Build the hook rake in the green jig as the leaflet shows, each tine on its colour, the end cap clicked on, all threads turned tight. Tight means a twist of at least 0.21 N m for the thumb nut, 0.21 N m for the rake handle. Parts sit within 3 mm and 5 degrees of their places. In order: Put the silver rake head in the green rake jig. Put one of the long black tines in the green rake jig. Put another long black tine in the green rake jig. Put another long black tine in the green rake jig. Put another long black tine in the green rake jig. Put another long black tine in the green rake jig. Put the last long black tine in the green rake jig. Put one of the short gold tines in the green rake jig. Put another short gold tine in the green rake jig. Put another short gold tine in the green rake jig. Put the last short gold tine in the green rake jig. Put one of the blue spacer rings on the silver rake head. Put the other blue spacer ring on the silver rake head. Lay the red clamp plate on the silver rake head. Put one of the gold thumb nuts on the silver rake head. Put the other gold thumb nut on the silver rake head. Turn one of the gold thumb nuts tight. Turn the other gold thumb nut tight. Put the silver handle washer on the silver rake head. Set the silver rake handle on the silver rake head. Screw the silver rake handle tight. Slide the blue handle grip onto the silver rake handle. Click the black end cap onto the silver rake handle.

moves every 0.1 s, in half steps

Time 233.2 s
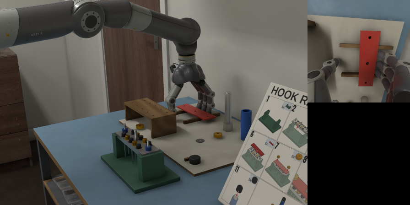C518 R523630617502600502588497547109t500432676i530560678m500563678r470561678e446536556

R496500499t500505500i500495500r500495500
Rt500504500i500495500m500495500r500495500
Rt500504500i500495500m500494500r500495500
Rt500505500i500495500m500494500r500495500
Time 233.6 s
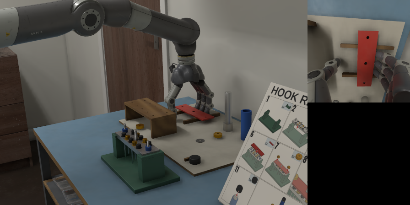C518 R522630616502600502588497547098t500436676i530555678m500557678r470556678e446535556

R498500499t500505500i500495500m500495500r500495500
Rt500505500i500495500m500495500r500495500
R498500499t500505500i500495500m500495500r500495500
R498500499499500502500t500505500i500495500m500495500r500495500
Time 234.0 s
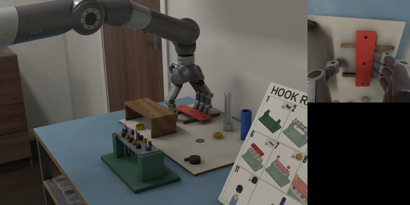C518 R522630616502600502588497547088t500440676i530550678m500552678r470552678e446534556

R498500499t500505500i500495500m500495500r500495500
Rt500504500i500495500m500495500r500495500
R498500499t500505500i500495500m500495500r500495500
Rt500505500i500495500m500495500r500495500
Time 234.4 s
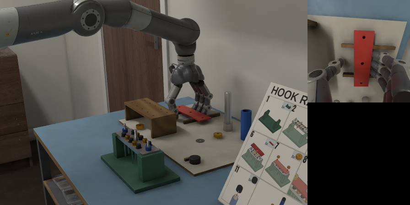C518 R521631616502600501588498547077t500446676i530545678m500546678r470546678e446535556

R498500499t500505500i500495500m500495500r500495500
Rt500505500i500495500m500495500r500495500
Rt500505500i500495500m500495500r500495500
Rt500505500i500495500m500495500r500495500
